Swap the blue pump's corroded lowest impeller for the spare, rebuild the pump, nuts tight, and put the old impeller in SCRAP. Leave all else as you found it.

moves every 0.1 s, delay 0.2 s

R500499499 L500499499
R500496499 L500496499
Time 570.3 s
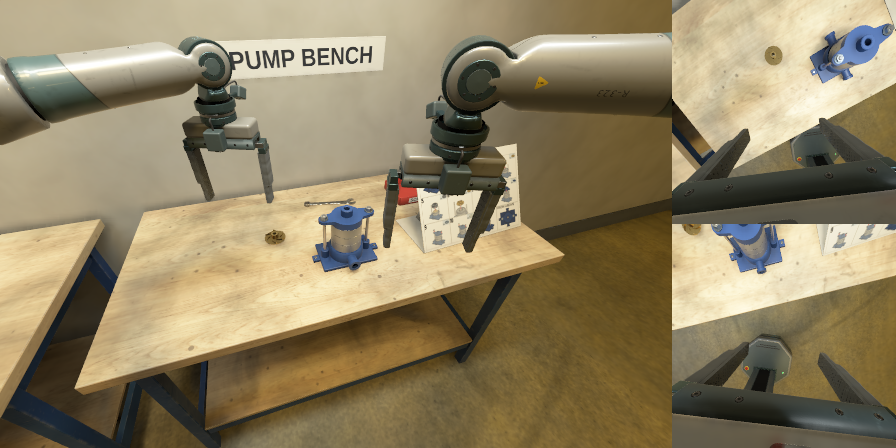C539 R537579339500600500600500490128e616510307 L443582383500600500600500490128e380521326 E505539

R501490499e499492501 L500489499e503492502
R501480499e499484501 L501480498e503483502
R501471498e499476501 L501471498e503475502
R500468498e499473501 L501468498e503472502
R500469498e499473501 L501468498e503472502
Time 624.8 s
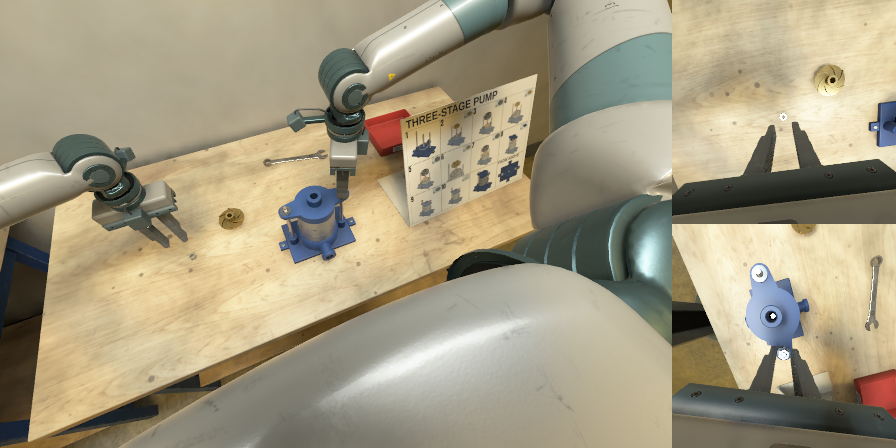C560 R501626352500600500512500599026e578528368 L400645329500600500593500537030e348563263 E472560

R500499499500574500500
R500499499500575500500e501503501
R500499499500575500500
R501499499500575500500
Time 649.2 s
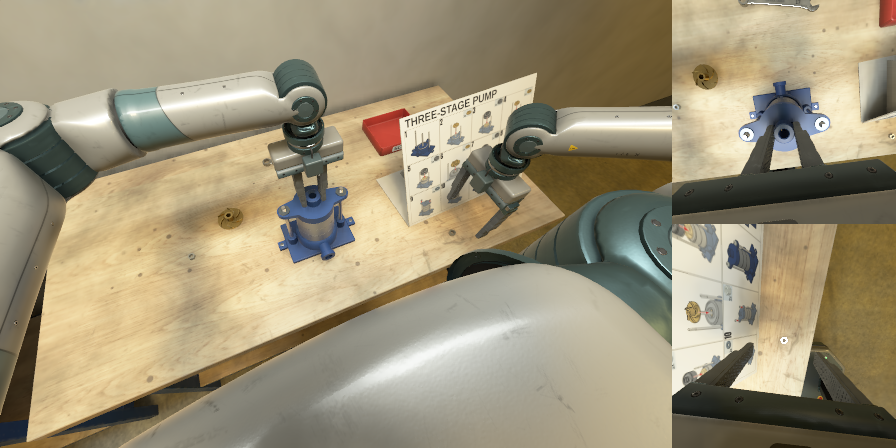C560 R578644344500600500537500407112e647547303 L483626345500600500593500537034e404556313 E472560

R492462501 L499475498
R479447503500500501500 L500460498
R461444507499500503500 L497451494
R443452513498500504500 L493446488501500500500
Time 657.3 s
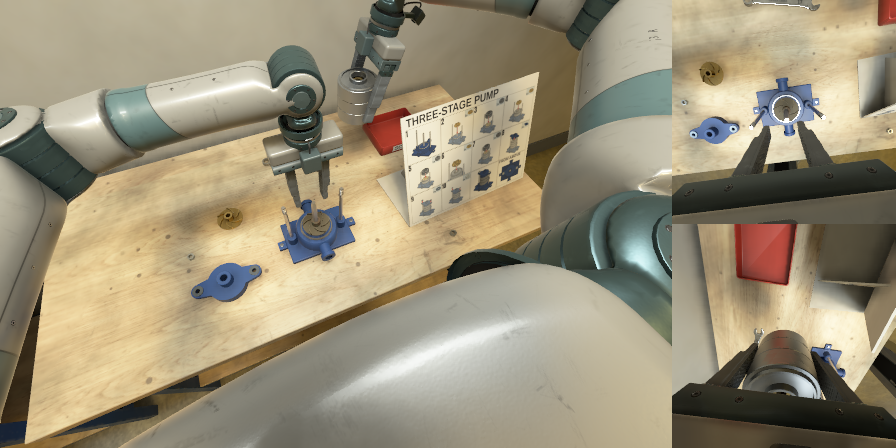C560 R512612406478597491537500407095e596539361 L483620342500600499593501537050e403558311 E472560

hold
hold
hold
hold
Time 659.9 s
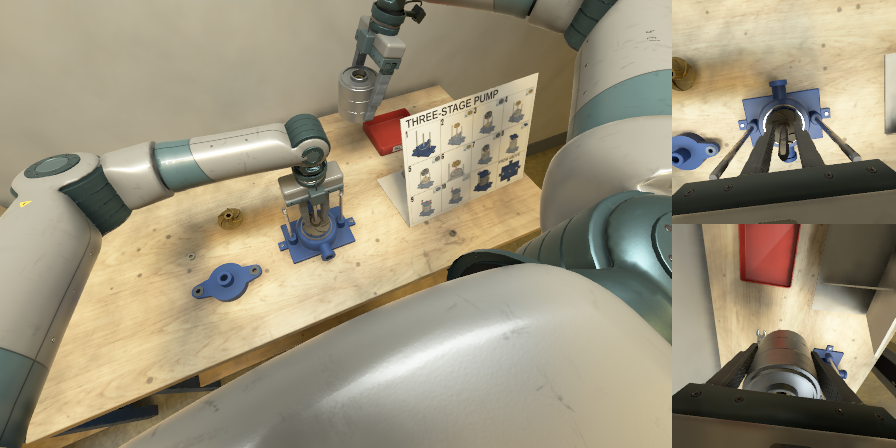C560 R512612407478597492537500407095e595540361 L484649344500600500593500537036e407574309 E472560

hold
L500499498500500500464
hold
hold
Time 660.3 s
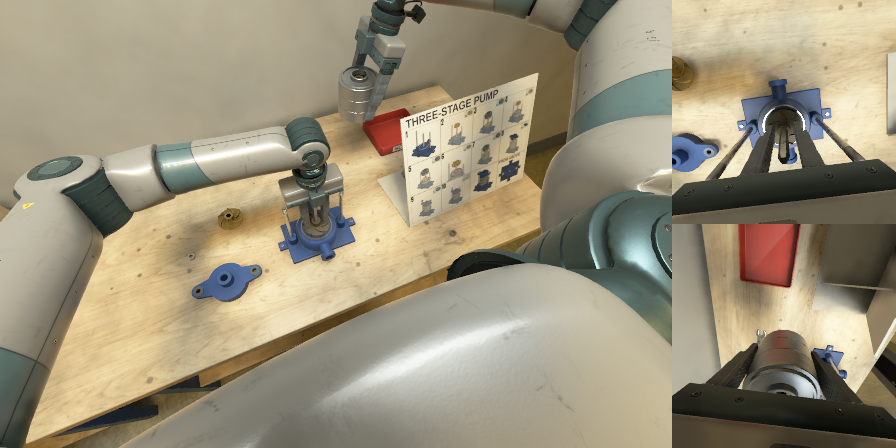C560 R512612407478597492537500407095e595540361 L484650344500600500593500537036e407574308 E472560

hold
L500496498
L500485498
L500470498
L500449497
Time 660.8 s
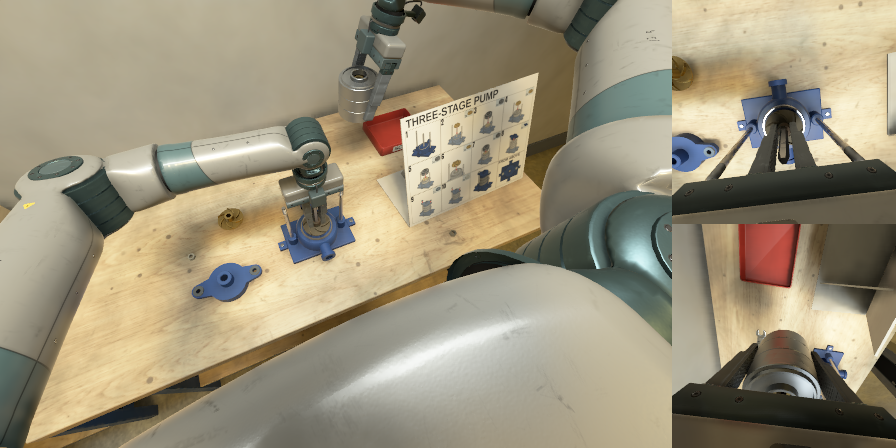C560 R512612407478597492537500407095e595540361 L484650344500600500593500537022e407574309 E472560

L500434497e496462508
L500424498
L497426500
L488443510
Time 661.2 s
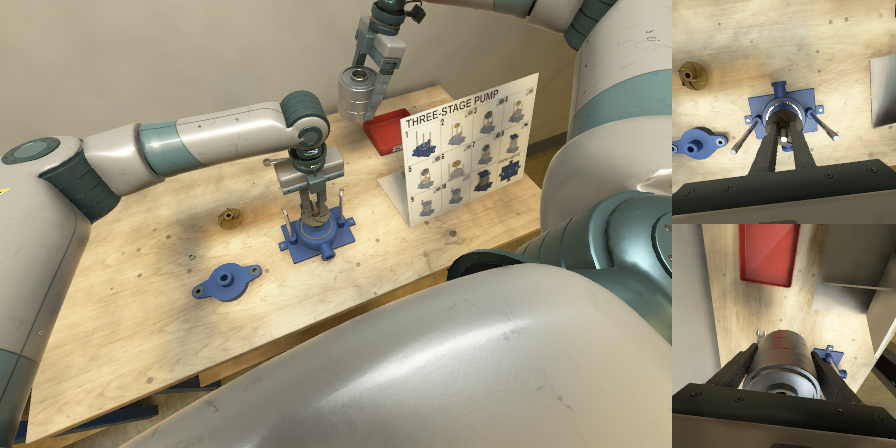C560 R512612407478597491537500407095e595540361 L484635344500600500593500537022e406568310 E472560

L478467522
L467497534
L461521541
L458538545
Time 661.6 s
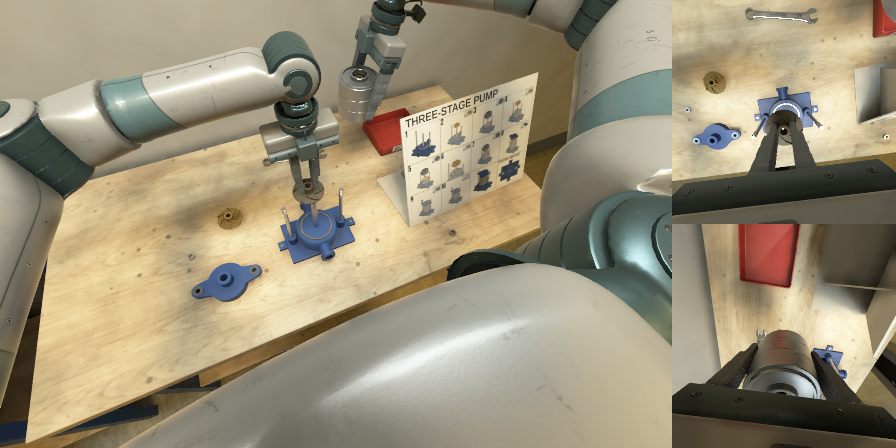C560 R512611407478597492537500407095e595540361 L480618349500600500593500537022e404556312 E472560

R500493497499500501500 L457545546e498520496
L456547547e502520497
L456547547e508520499
L457547545e514522501
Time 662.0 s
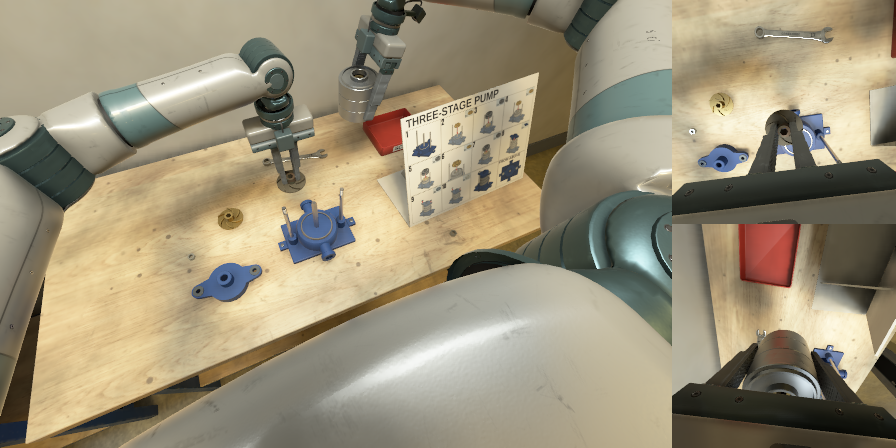C560 R512611407478597491537500407095e596540361 L468630364500600499593500537022e401560310 E472560

L460546541e519522502
L469546530e521523502
L480544519e521523501
L490540509e519522500
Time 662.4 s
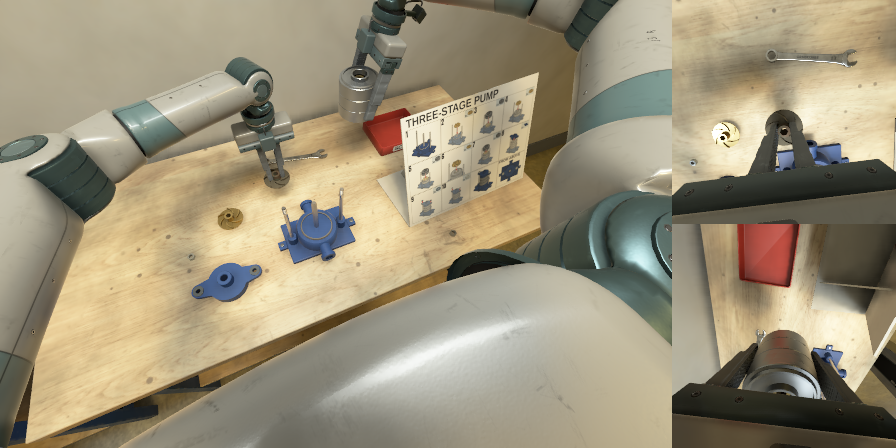C560 R512611407477597491537500407095e596540361 L455645379500600499593500537022e404566310 E472560

L496535502
L498527499
L499519498
L500510498
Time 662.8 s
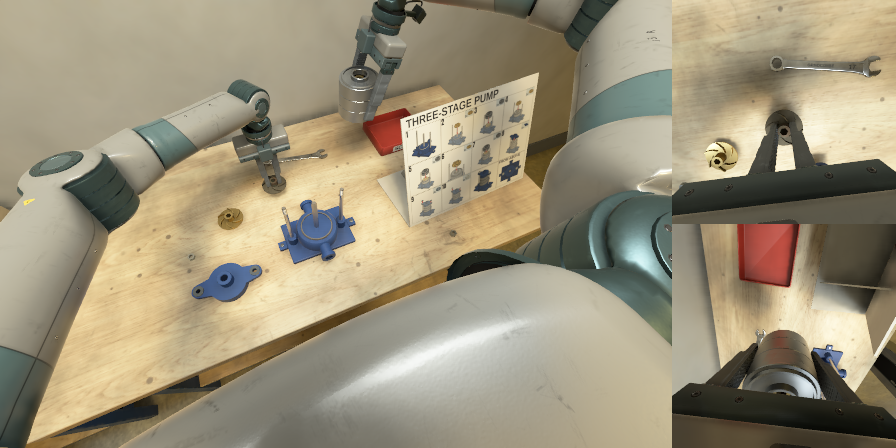C560 R512611407477597491537500407095e596540361 L451659383500600500593500537022e409573309 E472560

hold
hold
hold
hold
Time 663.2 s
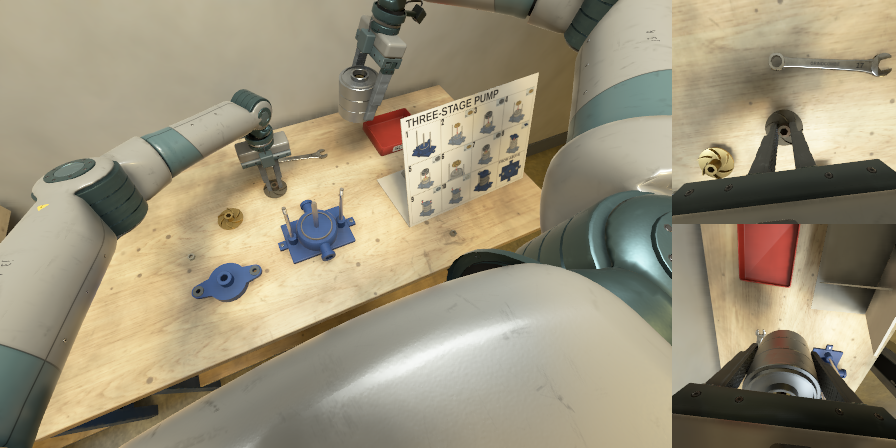C560 R512611407477597491537500407095e596540361 L451663383500600500593500537022e410576309 E472560

L500498497500500500514
hold
hold
hold
hold
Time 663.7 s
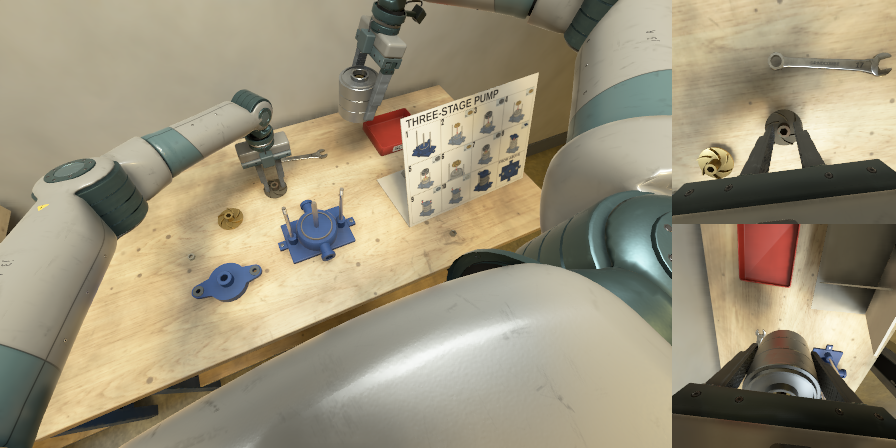C560 R512611407477597491537500407095e596540361 L451663383500600500593500537036e410576309 E472560

L499490498
L499477497
L492466491
L481459480
L466468467e448483483
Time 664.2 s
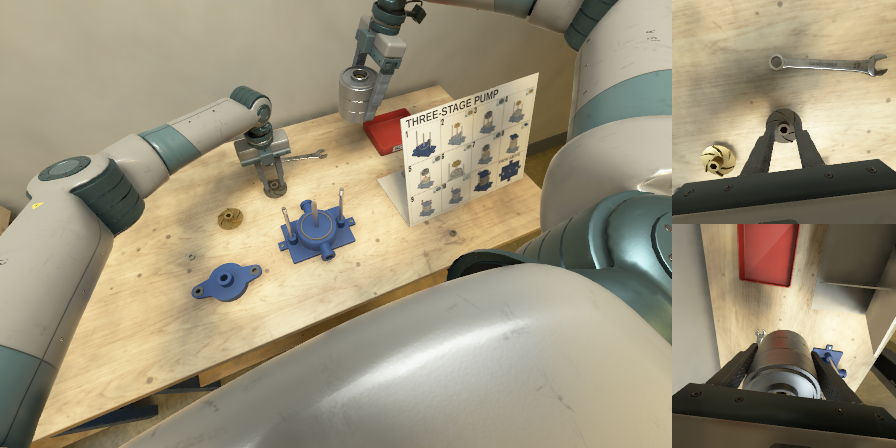C560 R512611407477597491537500407095e596540361 L451659383500600500593500537036e410575309 E472560

L453484455
L445499447
L442509443
L448511448
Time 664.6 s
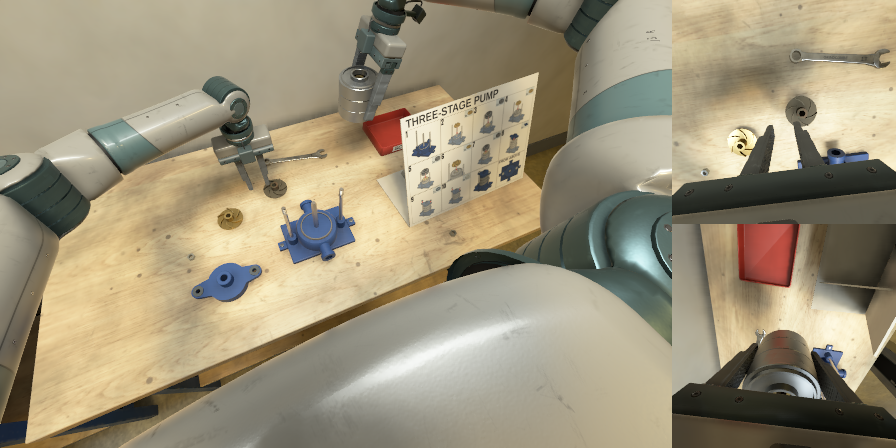C560 R512611407477597491537500407095e595540361 L440650373499600501593500537036e394570305 E472560

L457510457e458504466
L471506470
hold
hold
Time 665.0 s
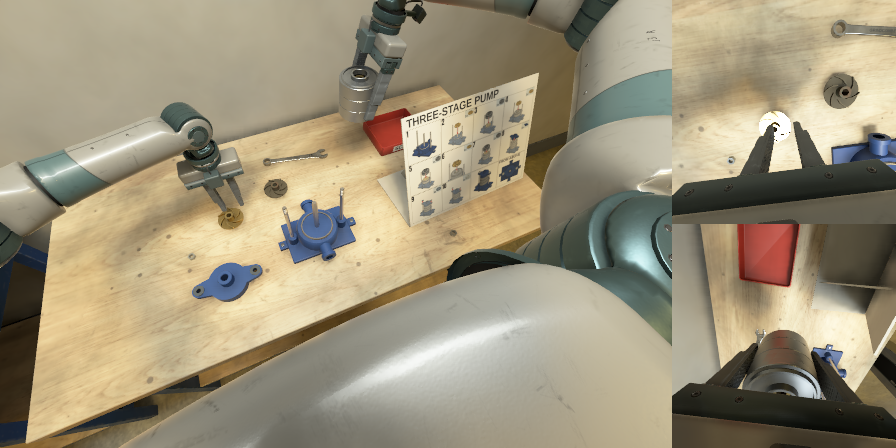C560 R513611407478597491537500407095e596540361 L425654359500600501593500537036e375572292 E472560

hold
hold
R499493498
hold
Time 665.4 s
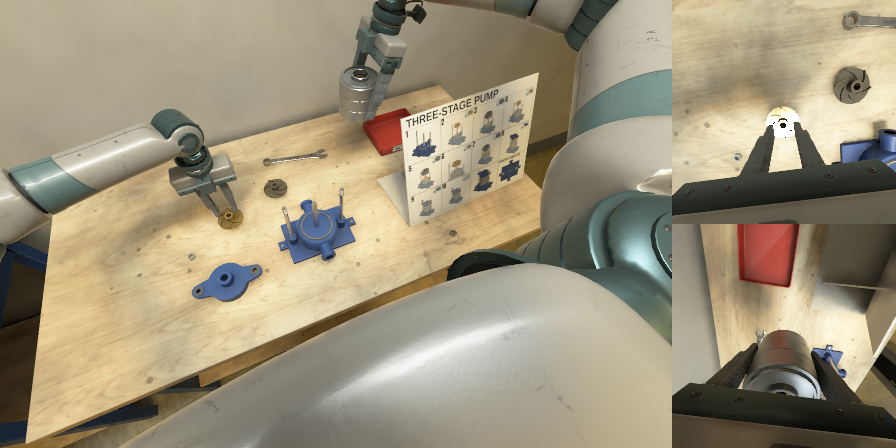C560 R513611407477597491537500407095e596540361 L422655356500600500593500537036e371572289 E472560

hold
L499505498
L498515498
L498522497
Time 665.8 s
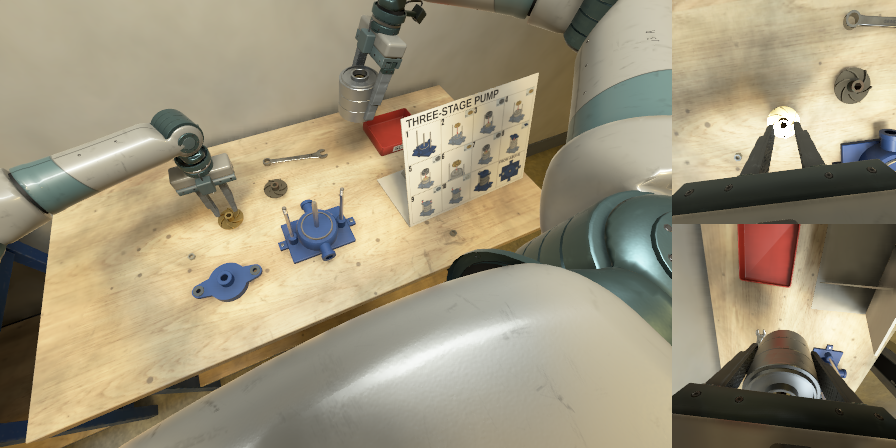C560 R512611407478597491537500407095e596540361 L422655356500600500593500537036e371571289 E472560

L499522497
L499515497
L500508498
hold
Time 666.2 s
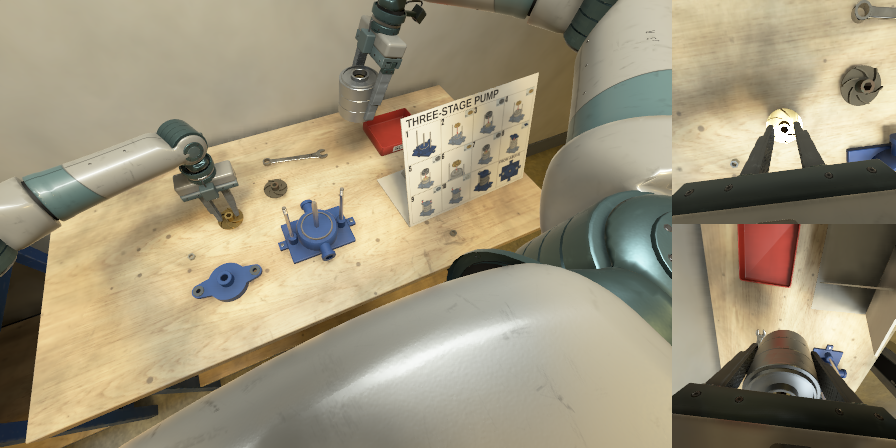C560 R512611407477597491537500407095e596540361 L421661356500600500593500537036e372575288 E472560

L500500498
hold
hold
L499498498501500499464
L500496498
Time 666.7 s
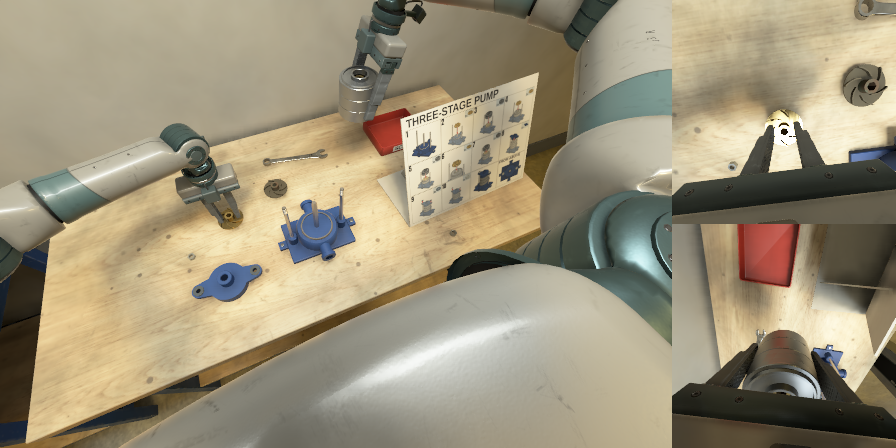C560 R512611407477597491537500407095e596540361 L422663356500600500593500537036e373576288 E472560

L500487498
L503474499500499500500
L513457501500498500500
L525446503500496500500e509472518
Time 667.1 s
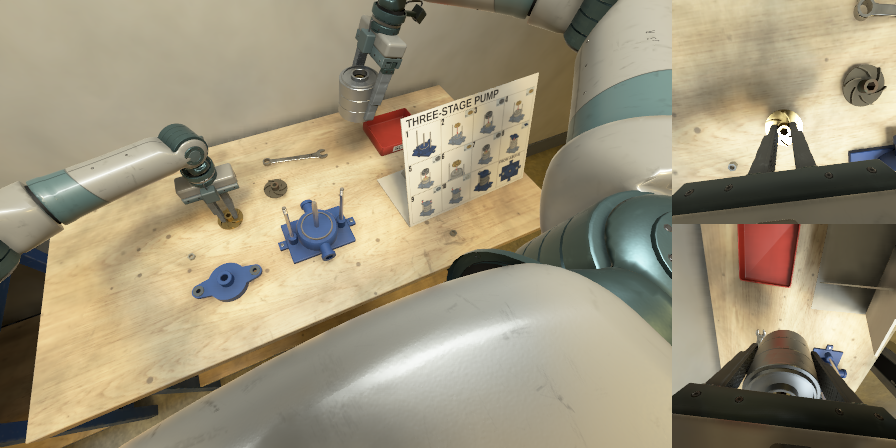C560 R512611407477597491537500407095e596540361 L422662356500600500593499537022e372576288 E472560

L541443506500495500500
L552447508500493500500
L561452507500492500500
L564453505500491500500
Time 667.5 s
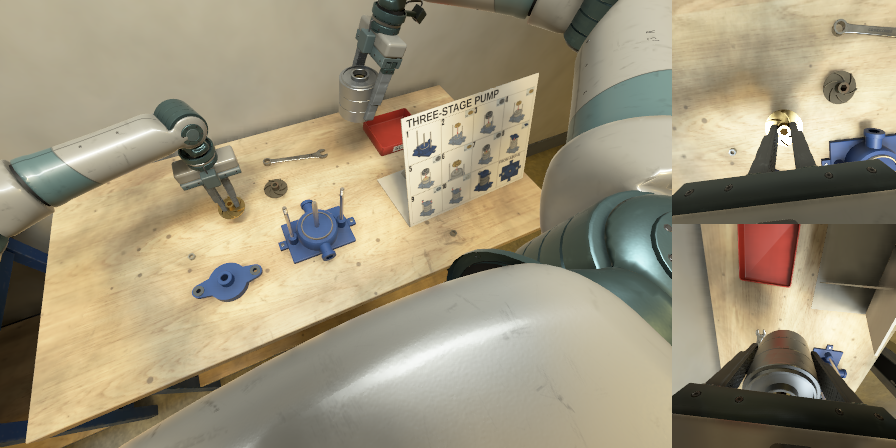C560 R513611407478597491537500407095e596540361 L428648358500600501592499540022e374568292 E472560

L565454499500491500500
L565454492500490500500
L564454483500490500500e537479524
L562454476500491500500e534477521
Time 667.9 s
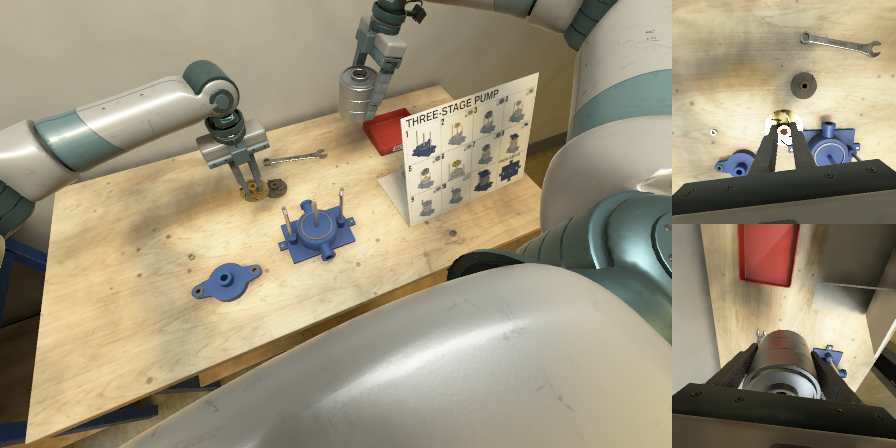C560 R512611407477597491537500407095e596540361 L448633360500600500587500548022e385562301 E472560

L560455470500491499500
L556459467500492499500
L550469467500492499500
L541482472500493500500
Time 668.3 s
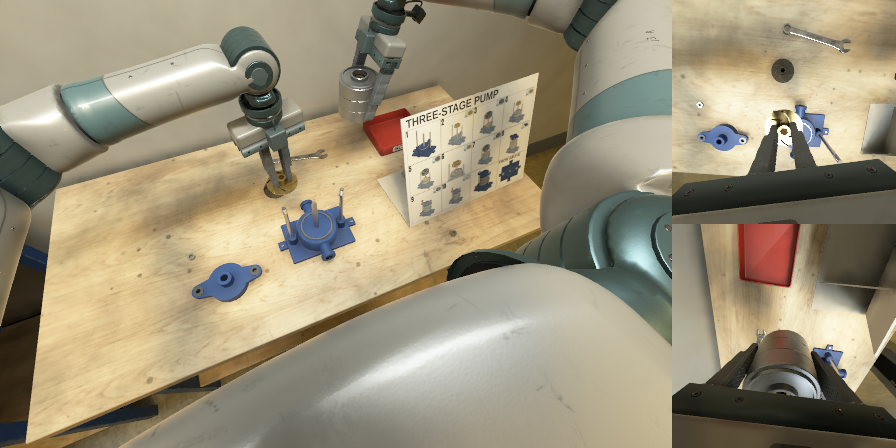C560 R512611407477597491537500407095e595540361 L468619354500600501582500557022e396555308 E472560

L528502479
L515518487
L505525493
L501523496
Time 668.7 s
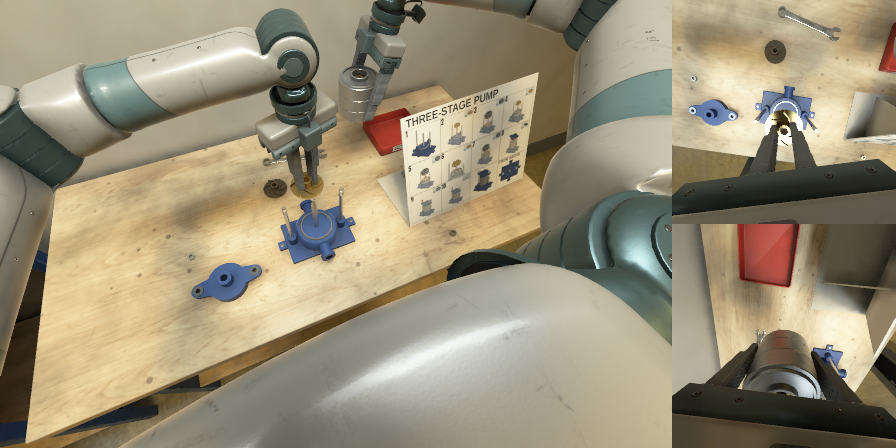C560 R512611407477597491537500407095e595540361 L482612345500600501577500564022e404552312 E472560

L500514498
L500507498
hold
hold
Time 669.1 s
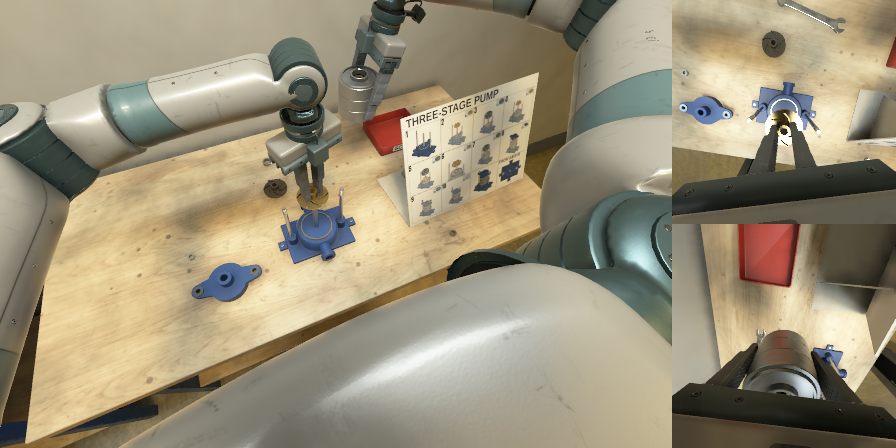C560 R512611407478597491537500407095e595540361 L484620344500600500577500564022e405557312 E472560

hold
hold
L499503497
L499507497
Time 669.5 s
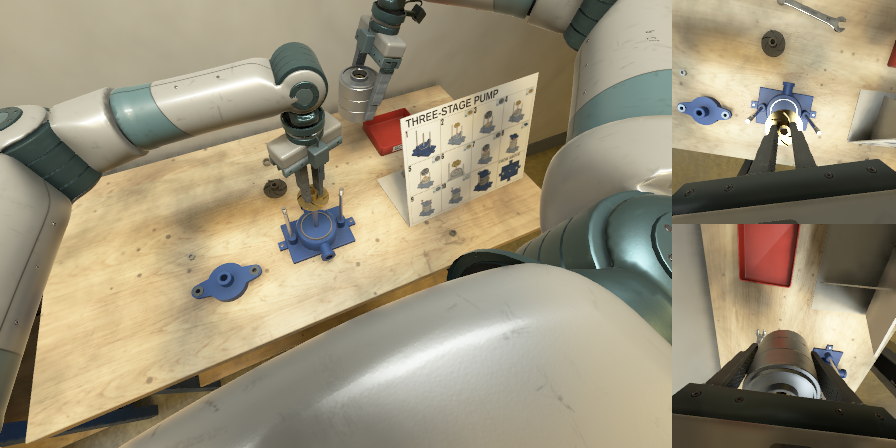C560 R512611407477597491537500407095e595540361 L484621344500600500577500564022e405558312 E472560

L499512497
L500513498
L500515498
L500516498
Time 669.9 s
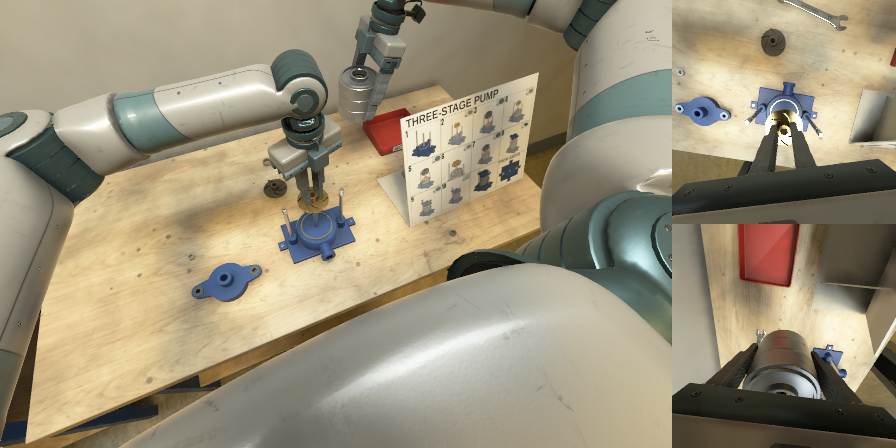C560 R512611407477597491537500407095e595540361 L484623344500600500577500564022e405559311 E472560

L500522497
L500529497e503515498
L500536497
L499539498
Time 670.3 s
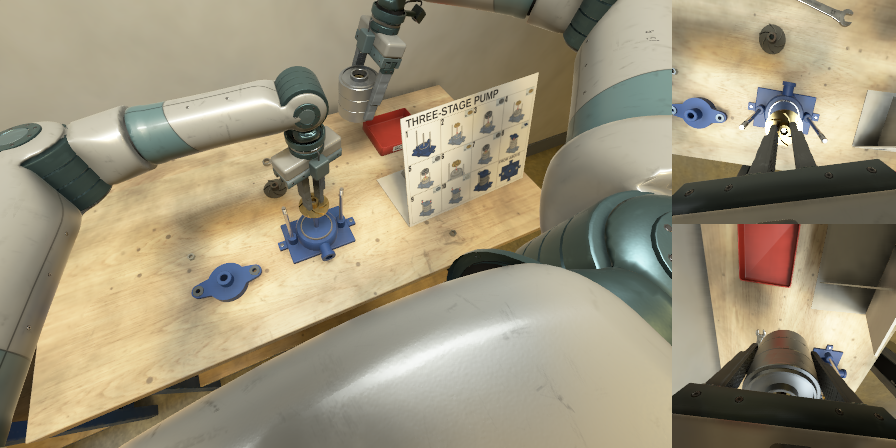C560 R512611407477597491537500407095e595540361 L484630344500600500577500564022e405563311 E472560

L499539498
L499537498
L500530497
L500521497
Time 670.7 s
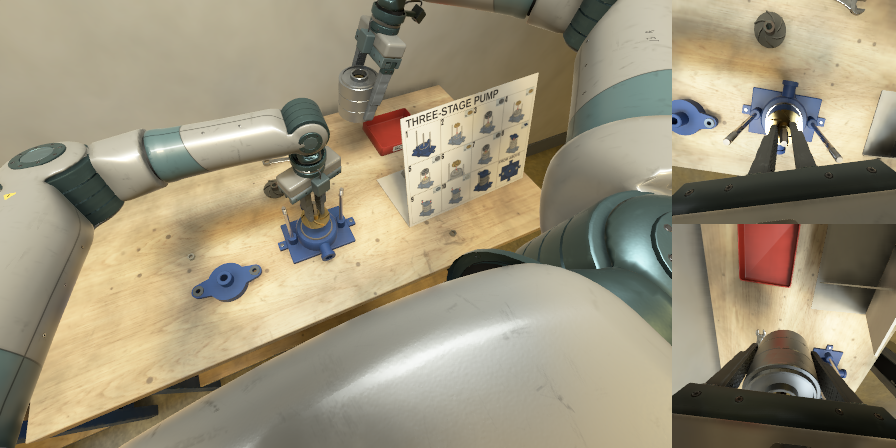C560 R512611407477597491537500407095e595540361 L484643344500600500577500564022e406570310 E472560

L500511498
L499504498
hold
hold
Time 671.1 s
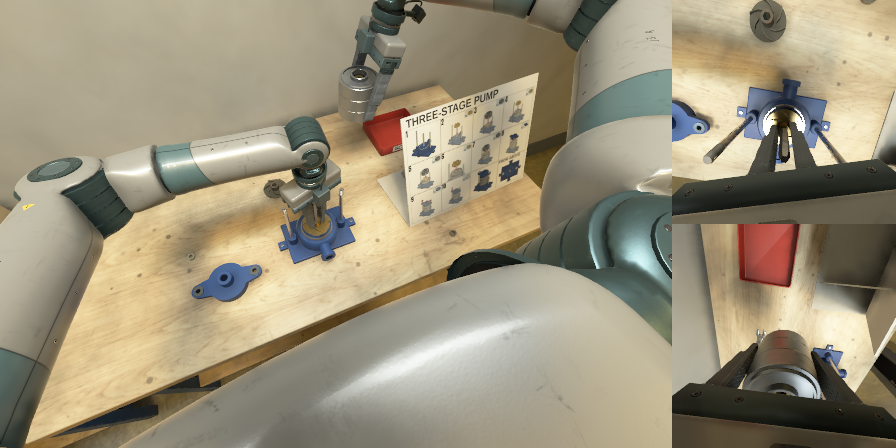C560 R512611407477597491537500407095e595540361 L484650344500600500577500564022e406575308 E472560

R499493495 L500499498500500500528
R498493493 L500496498
R497492491 L500487498
R497492491 L499474498
R497492491 L499455498e497475506
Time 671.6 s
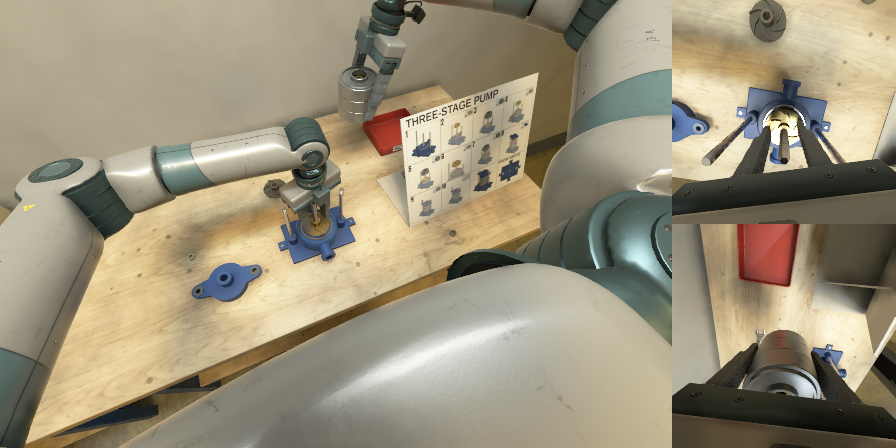C560 R512612407477597491537500407095e595540361 L484650344500600500577500564050e407575308 E472560

R497492491 L499440497e497465508
R497493491 L499432496e496459508
R496492488 L496433492500501500500
R491492476 L488450480500503500500
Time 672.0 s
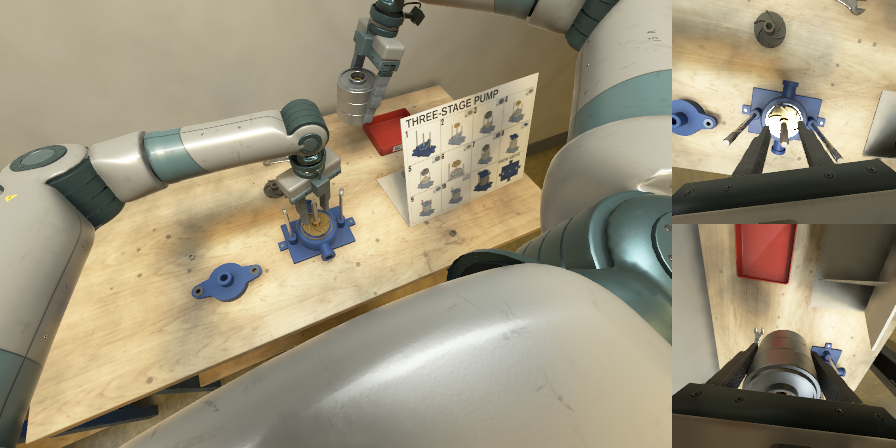C560 R511611404478597491537500407095e596540361 L484639344500600500577500564050e405569310 E472560

R485491462 L478472467500505500500
R479490449e501495499 L468498455499507500500
R476490442e499494500 L462517449499508500500
R475490440 L457529447499508500500
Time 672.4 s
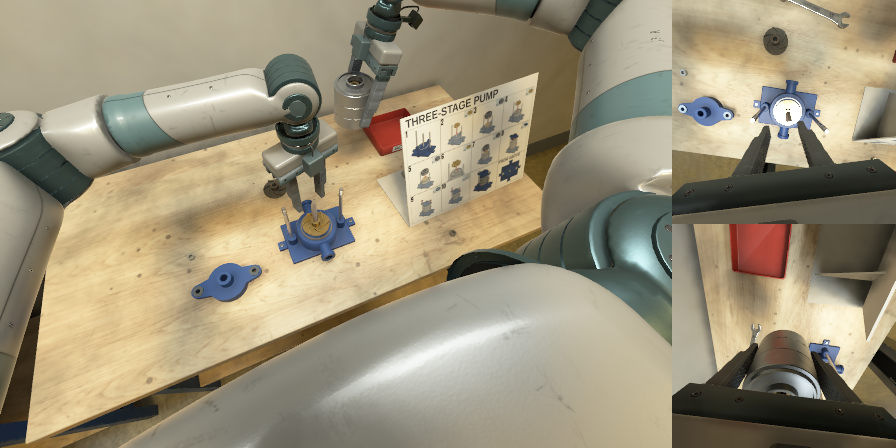C560 R508611399477597491537500407095e596539360 L481622340500600501578499562050e400558310 E472560

R476490440 L453535449499509500500
R476490441 L449538454500509500500
R476491441 L445539459499510500500
R476491440 L440538467500509500500e448515452
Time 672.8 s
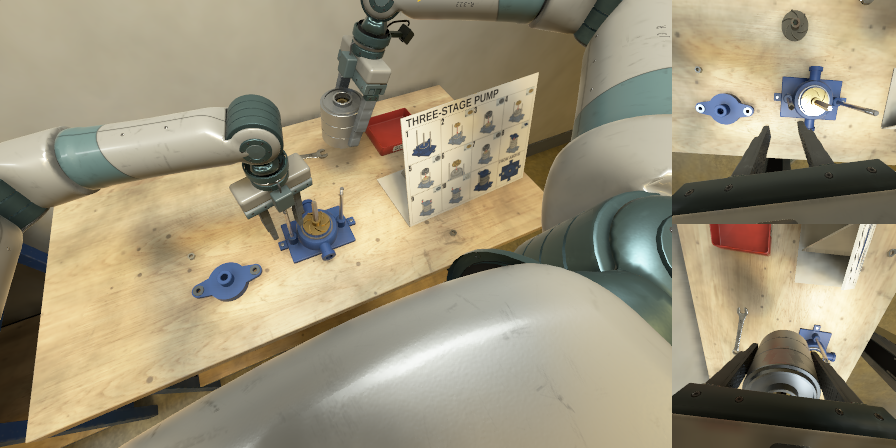C560 R501610381478597492537500407095e597538361 L468629325500600501583499555050e386564302 E472560

R476491440 L437537473499509500500
R477491441 L435536478500509501500
R478493445 L438534481500508501500
R482501453e476497509 L448528485500507501500
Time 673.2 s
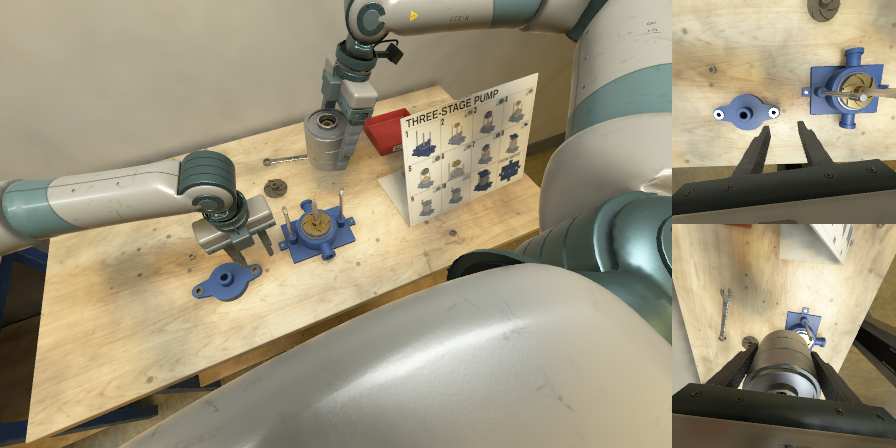C560 R493609363478597491537500407095e593537363 L450642315501600500589499546050e369570287 E472560

R486511463 L461521489500505500500
R492521475 L476512494
R496526486 L488505497500502500500
R499524494 L496501498
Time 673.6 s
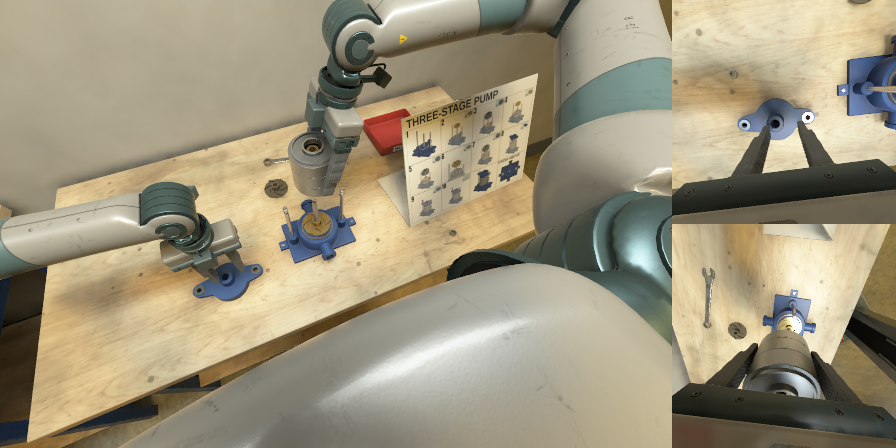C560 R487611348478597492537500407095e586537367 L432652310500600500592500539050e357573273 E472560

R501518498
R501509498
hold
R500497498
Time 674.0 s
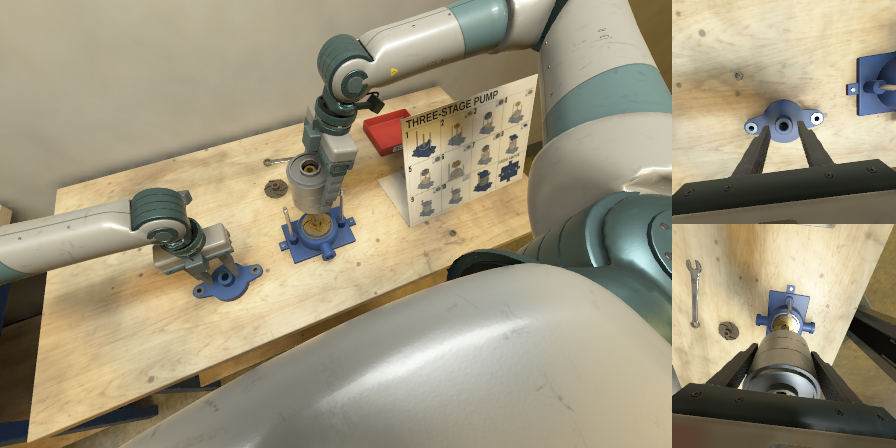C560 R485620345478597491537500407095e583542367 L429654310501600500593500537050e355573270 E472560

hold
hold
hold
L500499499
L500499499
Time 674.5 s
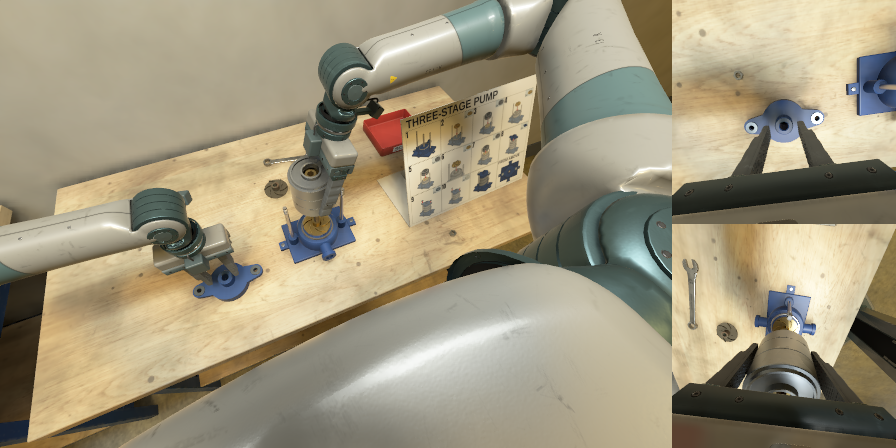C560 R485622345478597491537500407095e583543368 L429654310500600500593500537050e355573270 E472560

R500495498
L500499499
hold
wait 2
R501499499 L500509498
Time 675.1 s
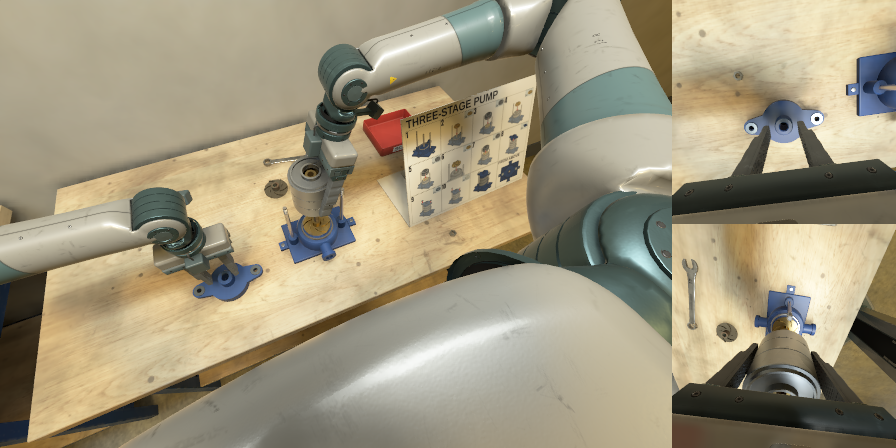C560 R485623345478597491537500407095e583543367 L429654310500600500593500537050e355573270 E472560

R501505499500501501500 L500519498
R501511499 L500523498
R500513499e497506500 L500520499
R500514498 L500512499
R500513498
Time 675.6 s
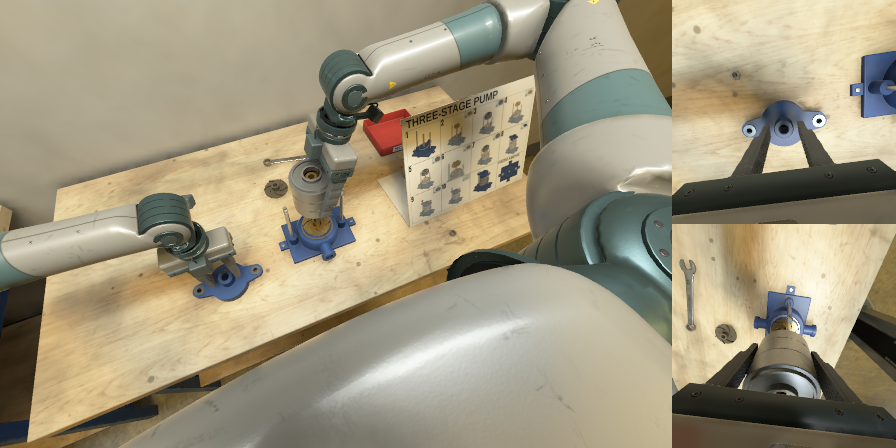C560 R486625345477597491536500407095e583545368 L429658310500600500593500537050e356576270 E472560

R500513498 L500502498
R500513498 L500500498
R500514498
R501514498
